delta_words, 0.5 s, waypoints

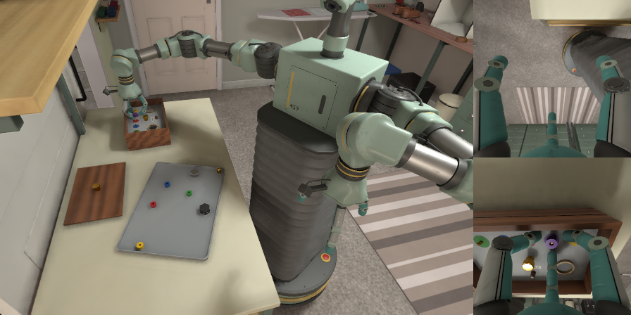R -441 691 1072, 0 100 -1, 25 1 97, 39, tips 0 -28 146, 24 14 146, -24 14 146. L 233 524 391, 0 100 0, -69 0 72, 142, tips 0 82 147, 71 -41 147, -71 -41 147. Base. Camera 764, 2 66 75, 100 -3 0

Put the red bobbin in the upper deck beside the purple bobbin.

R right 5 up 33 near 12 close 4t500501500i499499500m501499500 L right 0 tipaway 0 B500500500
